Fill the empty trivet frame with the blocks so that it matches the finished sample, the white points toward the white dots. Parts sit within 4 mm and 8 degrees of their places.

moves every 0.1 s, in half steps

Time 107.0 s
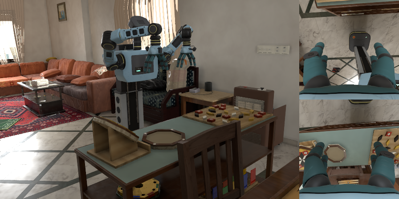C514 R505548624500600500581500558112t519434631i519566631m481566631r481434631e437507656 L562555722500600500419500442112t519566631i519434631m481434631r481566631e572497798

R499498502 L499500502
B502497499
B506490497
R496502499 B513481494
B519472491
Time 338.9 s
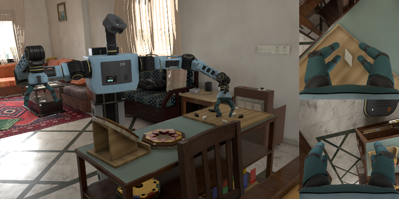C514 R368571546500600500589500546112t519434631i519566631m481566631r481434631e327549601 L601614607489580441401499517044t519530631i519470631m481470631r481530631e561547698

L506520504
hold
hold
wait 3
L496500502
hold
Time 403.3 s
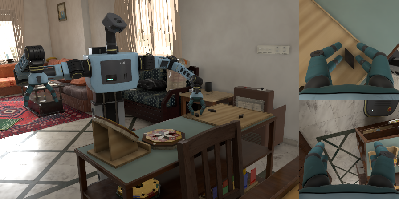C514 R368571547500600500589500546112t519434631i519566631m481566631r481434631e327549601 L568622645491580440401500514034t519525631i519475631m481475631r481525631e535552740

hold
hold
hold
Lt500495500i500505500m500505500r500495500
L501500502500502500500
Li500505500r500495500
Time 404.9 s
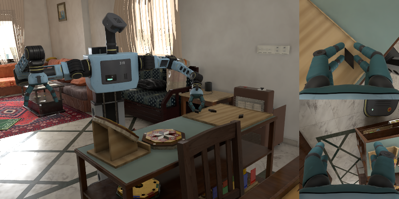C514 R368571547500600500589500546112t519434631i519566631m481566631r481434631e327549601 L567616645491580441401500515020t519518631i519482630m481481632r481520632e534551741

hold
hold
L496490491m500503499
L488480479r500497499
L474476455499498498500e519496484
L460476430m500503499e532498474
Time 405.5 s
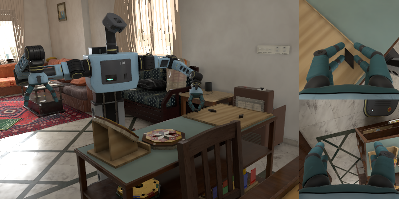C514 R368571547500600500589500546112t519434631i519566631m481566631r481434631e327549601 L566614643491580441401500515020t519518631i519482631m481481632r481519631e535551740

L447480408
L441484395500498500500r500497499
L437488391m500504499r500496499
L436492389
L434494390
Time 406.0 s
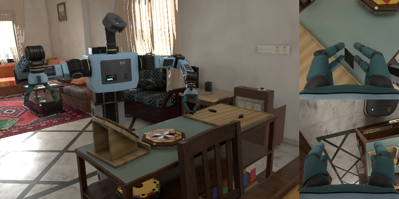C514 R368571546500600500589500546112t519434631i519566631m481566631r481434631e327549601 L554610619492580441401500514020t519518631i519482631m481481631r481519631e549548726

L435494387498498501500
L435492387r500496498
L435494387m500504498
L436494389e536486366
L434496390497498499500r500496499e522484364
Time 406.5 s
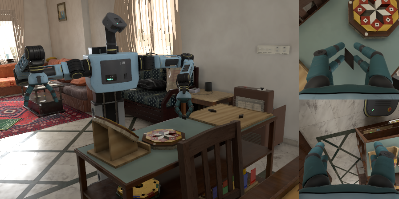C514 R368571546500600500589500546112t519434631i519566631m481566631r481434631e327549602 L540609594492580441401500513020t519518631i519482631m481481631r481519631e561546699

L436494389
L436494389m500505499r500495499
L436496389
L438498388
L438500388499498498500r500495499
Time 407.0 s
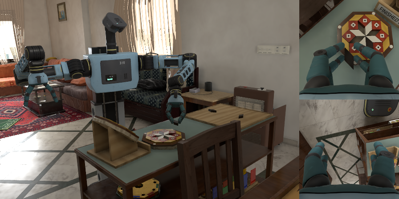C514 R368571546500600500589500546112t519434631i519566631m481566631r481434631e327549602 L527609572493580441401500512020t519518631i519482631m481481631r481519631e560544670

L439502390e456504379
L441510395497496499500e449504387
L447518408
L462528434
L478532464
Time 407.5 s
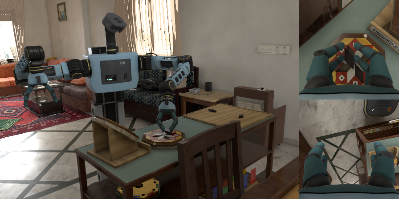C514 R368571546500600500589500546112t519434631i519566631m481566631r481434631e327549602 L513612547494580441401501510020t519518631i519482631m481481631r481519631e549546646

L493526486
Lm500506499r500494499
hold
hold
hold
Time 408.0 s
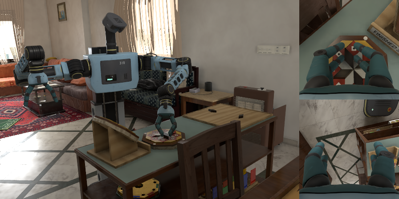C514 R368571546500600500589500546112t519434631i519566631m481566631r481434631e327549602 L512615545495580440401501510020t519518631i519482631m481481631r481519631e548548644

Lm500506498
Lr500494498
L502498504
hold
L502498504
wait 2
L500498504501500502500
hold
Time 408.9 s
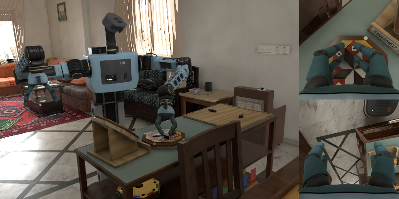C514 R368571546500600500589500546112t519434631i519566631m481566631r481434631e327549602 L512615545494580440401501510020t519518631i519482631m481481631r481518631e548548644

L500500504
Lm500507497r500494497
L500504504
L502506504
L502506504r500493498
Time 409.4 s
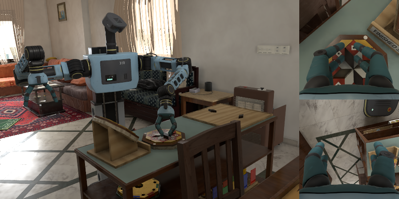C514 R368571546500600500589500546112t519434631i519566631m481566631r481434631e327549602 L512616546494580440401500510020t519518631i519482631m481482631r481519631e548548644

L501506502m500506498
hold
hold
hold
Lt500507500i500493500m500499499r500500499
Lm500497499r500502499
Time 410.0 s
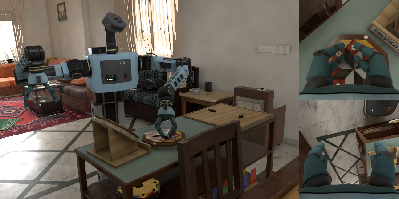C514 R368571546500600500589500546112t519434631i519566631m481566631r481434631e327549602 L512617546494580440401500510022t519519631i519481631m481481631r481519631e548549644

L499500503m500496499r500503499
Lr500504500
Lm500496500r500504500
L501496502m500497501r500504501
L501482502r500504501
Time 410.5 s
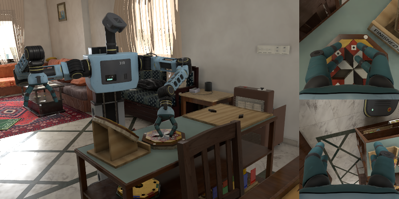C514 R368571546500600500589500546112t519434631i519566631m481566631r481434631e327549602 L512617546494580440401500510034t519525631i519475631m481477630r481523630e548549644

L505466506498498501500
L522458532498490501500m500499501
L542460560500482500500
L561472586500476500500
L572484601500472500500
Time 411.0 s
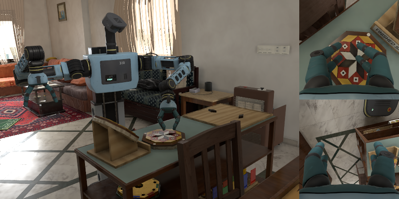C514 R368571546500600500589500546112t519434631i519566631m481566631r481434631e327549602 L518610554499580439400500501034t519525631i519475631m481475631r481525631e553545653

L577492607501472502500
L578498609501472502500e537496606
L578500609503472501500e529498608
L577500612502472499500e521500610
L577500612502472499500e513504616
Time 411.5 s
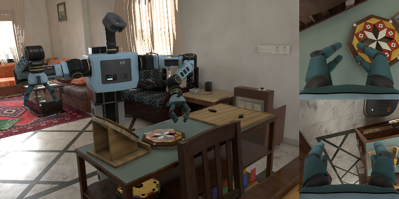C514 R368571546500600500589500546112t519434631i519566631m481566631r481434631e327549602 L534608574510579440402499483034t519525631i519475631m481475631r481525631e561545677

L579502611502470499500e504504615
L578502609502470499500
L578502609502470499500
L577502612502472499500
L577502612500472500500
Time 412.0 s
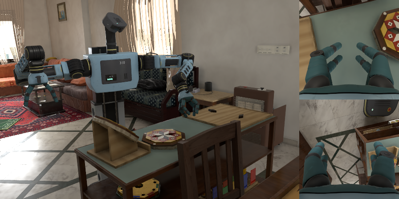C514 R368571546500600500589500546112t519434631i519566631m481566631r481434631e327549602 L553609600524579444408500460034t519525631i519475631m481475631r481525631e560546703

L577502612501470502500
L578502609501470502500
L578502609502470499500e444512597
L577502612502470499500
L575502611502468499500
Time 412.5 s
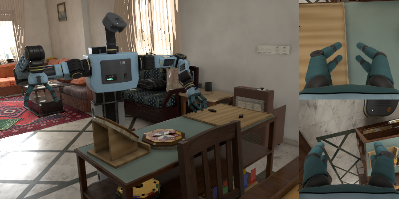C514 R368571546500600500589500546112t519434631i519566631m481566631r481434631e327549602 L570609624535580451419499441034t519525631i519475631m481475631r481525631e549548726

L575502611502468499500
L577502610502468499500
L577504610500468500500e442502554
L577506610500466500500e446506545
L574508609500466500500e453506536
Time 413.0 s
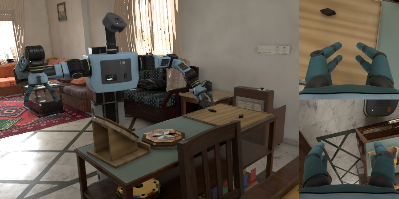C514 R368571546500600500589500546112t519434631i519566631m481566631r481434631e327549601 L586609646545580459434499425034t519525631i519475631m481475631r481525631e536549740

L571514603502466499500
L565520595502466499500
L547530571502474499500
L528534544502482499500
L512526521
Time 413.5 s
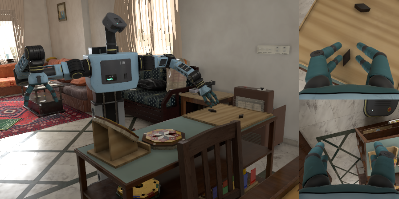C514 R368571547500600500589500546112t519434631i519566631m481566631r481434631e327549601 L600615666553580472454499411034t519525631i519475631m481475631r481525631e531549743

L503512507
hold
hold
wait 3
L497500499
hold
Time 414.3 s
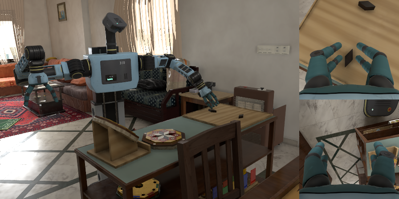C514 R368571547500600500589500546112t519434631i519566631m481566631r481434631e327549601 L600616667554580473455500411034t519525631i519475631m481475631r481525631e531549743

hold
hold
L501512502499498498500
L502526504e503514496
L502532504
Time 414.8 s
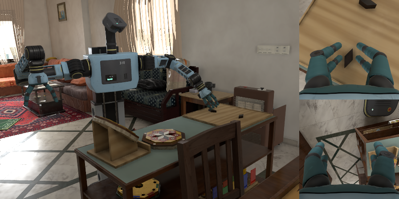C514 R368571547500600500589500546112t519434631i519566631m481566631r481434631e327549601 L601619667554580473456500410034t519525631i519475631m481475631r481525631e531550743

L501528502500498500500
hold
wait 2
L499500503
hold
Lt500495500i500505500m500505500r500496500
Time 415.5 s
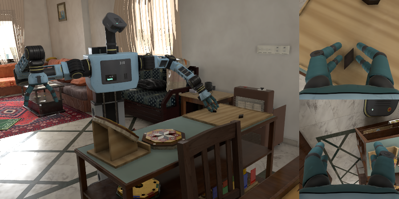C514 R368571547500600500589500546112t519434631i519566631m481566631r481434631e327549601 L601622667554580474456500410034t519525631i519475631m481475631r481525631e532551742

hold
Lt500495500i500505500m500505500r500496500
Lt500497500i500504500m500504500r500496500
Lt500497499i500505499m500505499r500496499
Lt500489496i500516494m500517494r500484495
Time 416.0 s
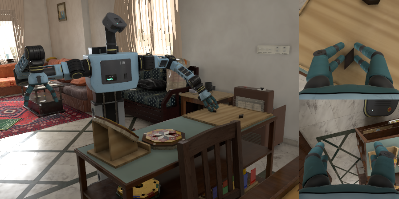C514 R368571547500600500589500546112t519434631i519566631m481566631r481434631e327549601 L601622667554580474456500410019t519518631i519482631m481481631r481520631e532551742

Lt500496499i500505498m500506498r500495499
L501492502t500502501i500497501m500499500r500499501
L501484502
L498470501
L498462501500502500500r500497500
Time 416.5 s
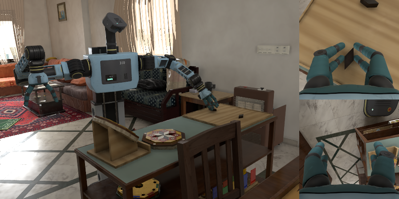C514 R368571547500600500589500546112t519434631i519566631m481566631r481434631e327549601 L601619667554580474456500410019t519518631i519483631m481480631r481520632e532550743

L498468501m500501500
Lm500502500
hold
Lm500503500
Lr500497499
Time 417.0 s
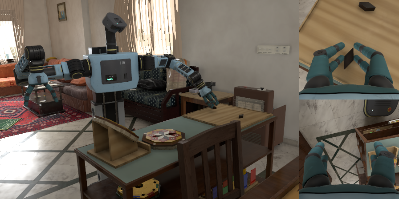C514 R368571547500600500589500546112t519434631i519566631m481566631r481434631e327549601 L601616667554580473456500410020t519518631i519482631m481480631r481519632e531549743

L498498501m500503500
L496492495500504500500
L489484490500512500500m500504499
L474480473500522500500r500497499
L458480454498532501500e500492500
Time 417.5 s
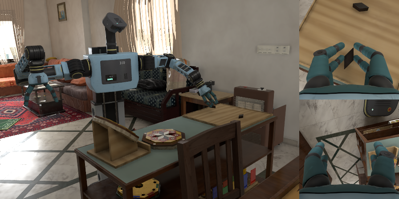C514 R368571547500600500589500546112t519434631i519566631m481566631r481434631e327549601 L598613664552580469448500414020t519518631i519482631m481481632r481519632e530548744

L444482434498538501500e505498497
L434486421500544500500
L426490414500546500500m500504498r500497498
L423492408500546500500m500505498
L422494406498546501500r500496498
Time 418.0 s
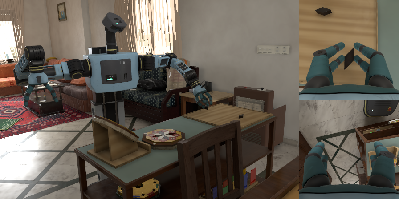C514 R368571547500600500589500546112t519434631i519566631m481566631r481434631e327549601 L582611646539580454423500436020t519518631i519482631m481481631r481519631e534547741

L421494403498546501500r500496499e545502463
L418496402499546503500e551504454
L418496402500546500500e554506446
L418496402500546500500r500495499
L417496400498546501500
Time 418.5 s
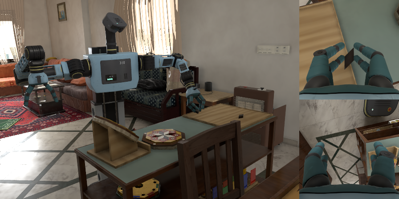C514 R368571546500600500589500546112t519434631i519566631m481566631r481434631e327548601 L564610624521580444406500466020t519518631i519482631m481482631r481519631e546547730

L417496400498546501500
L417496400498546501500r500495499
L415496401500546500500
L415496401498546501500r500494499
L415496401498544501500
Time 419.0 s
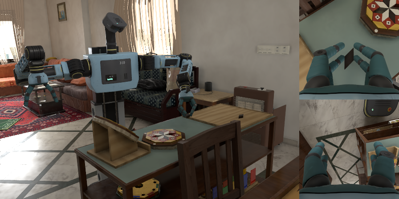C514 R368571546500600500589500546112t519434631i519566631m481566631r481434631e327549602 L546610601500580440400500500020t519518631i519482631m481481631r481519631e558547710

L415496401498544501500
L415496401498544501500m500505499e521496377
L415496401498546501500e511492375
L415496401500546500500
L416496403500546500500
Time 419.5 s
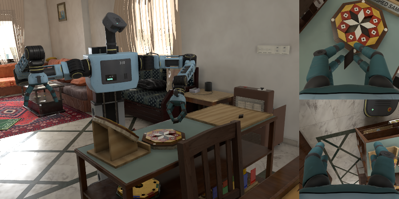C514 R368571546500600500589500546112t519434631i519566631m481566631r481434631e327549602 L528609581481580443405499530020t519518631i519482631m481481631r481518631e562546683

L415498405498546501500
L416500407498544501500
L416502412498544501500m500506498
L420504416497544499500r500494498
L427512426498544501500
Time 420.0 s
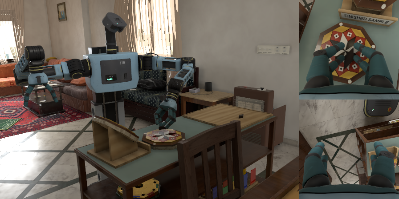C514 R368571546500600500589500546112t519434631i519566631m481566631r481434631e327549602 L507610559462580455423499564020t519518631i519482631m481481631r481518631e555549657

L439518441498540501500
L460524462498530501500m500506498
L479528479498520501500
L493522494
Lm500507498
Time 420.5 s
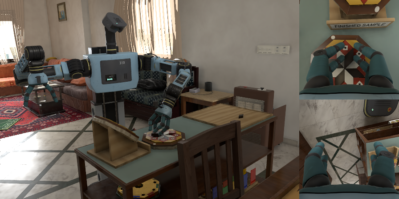C514 R368571546500600500589500546112t519434631i519566631m481566631r481434631e327549602 L500615552453580463436499577020t519518631i519482631m481481631r481518631e548555645

L501502502497500499500
hold
hold
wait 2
L503500505
hold
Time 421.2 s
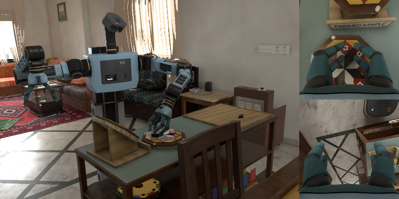C514 R368571546500600500589500546112t519434631i519566631m481566631r481434631e327549602 L500615552453580462436500577020t519518631i519482631m481481631r481518631e548555645

L503498505
L502498504r500494497
Lm500508498
hold
Lr500494498
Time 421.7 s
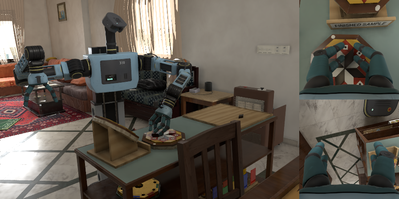C514 R368571546500600500589500546112t519434631i519566631m481566631r481434631e327549602 L500615553454580462436500577020t519518631i519482631m481482631r481519631e548555646

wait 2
L498498501500502500500m500507498
hold
L498500501r500493499
L499502503
L499504503
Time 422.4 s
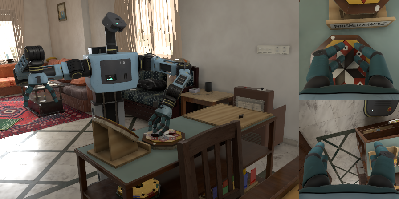C514 R368571546500600500589500546112t519434631i519566631m481566631r481434631e327549602 L500616552453580462437500578020t519518631i519482631m481482631r481519631e548555645

L500504504
L502506504r500492498
hold
L501502502
hold
hold
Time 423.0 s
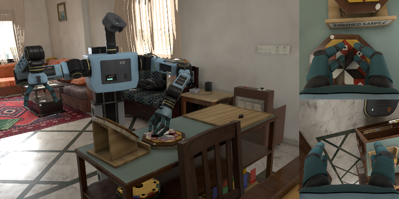C514 R368571546500600500589500546112t519434631i519566631m481566631r481434631e327549602 L500617553453580462437500578020t519518631i519482631m481482631r481519631e547556645

Lt500507500i500493500m500499498r500500498
Lm500498498r500501498
Lm500497498r500502498
Lm500497499r500502499
Lm500496500r500503500
